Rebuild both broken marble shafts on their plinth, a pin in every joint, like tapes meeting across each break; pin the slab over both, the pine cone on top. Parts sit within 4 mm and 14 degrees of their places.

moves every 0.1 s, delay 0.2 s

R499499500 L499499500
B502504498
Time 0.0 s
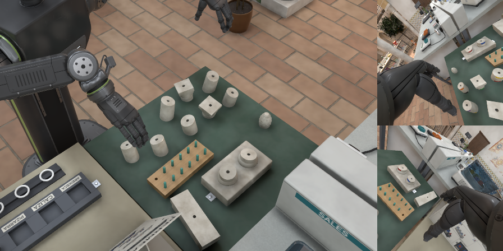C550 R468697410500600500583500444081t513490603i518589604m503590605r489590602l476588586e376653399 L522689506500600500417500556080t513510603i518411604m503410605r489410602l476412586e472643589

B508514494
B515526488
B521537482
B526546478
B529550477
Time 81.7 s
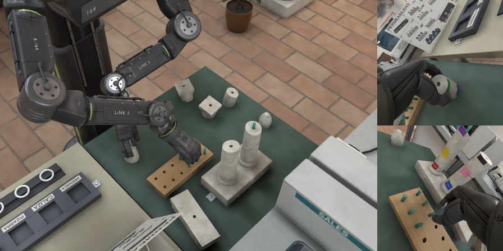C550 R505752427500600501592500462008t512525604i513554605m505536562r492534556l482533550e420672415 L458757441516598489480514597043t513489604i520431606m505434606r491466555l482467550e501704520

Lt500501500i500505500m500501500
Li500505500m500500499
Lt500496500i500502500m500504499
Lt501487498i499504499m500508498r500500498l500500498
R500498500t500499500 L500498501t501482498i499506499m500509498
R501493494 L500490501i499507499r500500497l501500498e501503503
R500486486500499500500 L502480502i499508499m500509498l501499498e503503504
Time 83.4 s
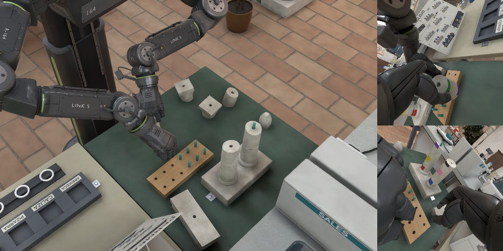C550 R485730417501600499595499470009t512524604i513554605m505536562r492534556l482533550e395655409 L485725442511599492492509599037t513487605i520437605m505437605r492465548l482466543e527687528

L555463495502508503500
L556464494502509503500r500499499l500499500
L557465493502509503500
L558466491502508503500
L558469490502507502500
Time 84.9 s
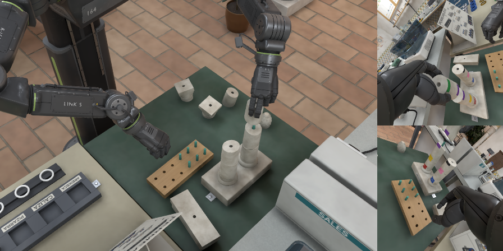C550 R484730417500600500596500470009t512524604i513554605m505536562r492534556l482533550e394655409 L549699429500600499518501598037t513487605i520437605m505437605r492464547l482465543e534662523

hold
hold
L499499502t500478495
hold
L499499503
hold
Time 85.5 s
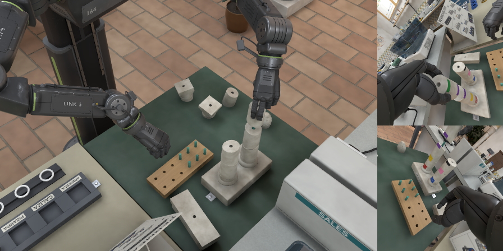C550 R484730417500600500596500470009t512524604i513554605m505536562r492534556l482533550e394655409 L550700429501600499518501598037t512487604i520437605m505437605r492464547l482465543e534663523

hold
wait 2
L498500502
L498501502499500499500
L498502502
L499504502
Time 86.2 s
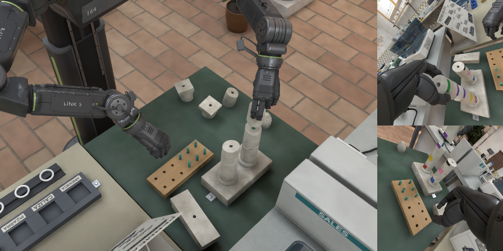C550 R484730418500600500596500470009t512524604i513554605m505536562r492534556l482533550e394655409 L549700430501600499518501598037t512487604i520437605m505437605r492464547l482465543e534663524

L500505502
L500505501
L500504501500499500500
L499504501
L499504502
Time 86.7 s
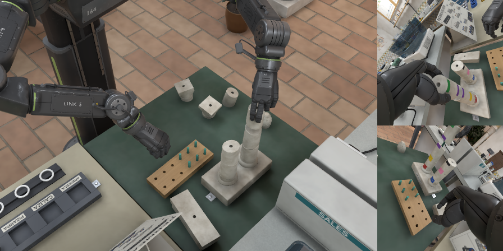C550 R484730418500600500596500470009t512524604i513554605m505536562r492534556l482533550e394655409 L549703429501600498518501598037t512487604i520437605m505437605r492464547l482465543e534664524

L499504502
L499505502
L499505502
L499505502
L500504502
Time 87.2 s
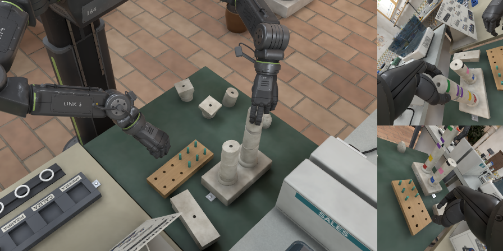C550 R484730418500600500596500470009t512524604i513554605m505536562r492534556l482533550e394655409 L549706429501600498517501599037t512487604i520437605m505437605r492464547l482465543e533666524

L500504501e498499497
L499504501e498499497
L499502501t502478495e498499497
Le498500498
hold
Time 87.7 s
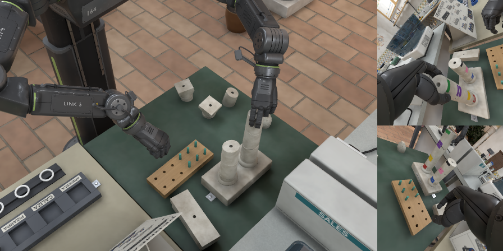C550 R484730418500600500596500470009t512524604i513554605m505536562r492534556l482533550e394655409 L549708429501600498517501599037t512487604i520437605m505437605r492464547l482465543e533666524

hold
L500501502t501489498i499505499m500506498
Lt500501500i500501500m500501500
Li500499500m500499500
Lt500501500i500498500m500498500
Lt500501500i500498500m500498500
Lt500502500i500497500m500497500
L499499502t500508500i500492500m500492500r500500502l500502502
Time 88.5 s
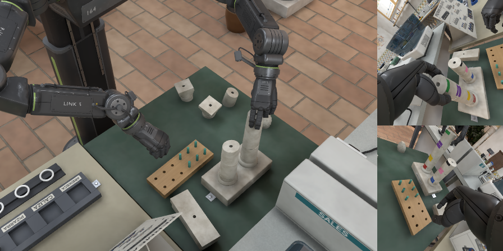C550 R484730418500600500596500470009t512524604i513554605m505536562r492534556l482533550e394655409 L550709429501600499517501599043t512489604i520434605m505434605r492464547l482465543e533666524

Lt500507500m500492500r500501503l500501502
Lt500505500r500502506l501502505
Lt500501500l501501503
R501502504t501501500 L500494502l500500502
R505506508500501500500 L500485502r500500502l500500501
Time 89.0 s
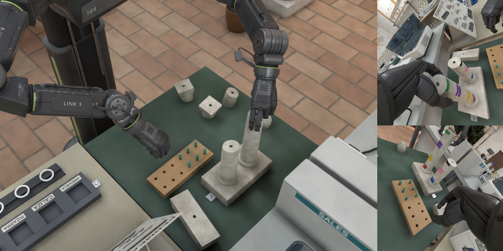C550 R484730418500600500596500470009t512524604i513554605m505536562r492534556l482533550e394655409 L549709429501600498517501599057t512496604i520427605m505426605r492466552l482467547e533666524

R511513514500502500500t500501500 L499474503t501501500i500499500m500499500r500500502l500501502
R517520520500503500500 L499466505
R522527525500504500500 L499466514501498500500r500500502l500500501
R525532529500505500500 L498474526501497501500l500500501
R525532529500505500500 L497488540502495502500
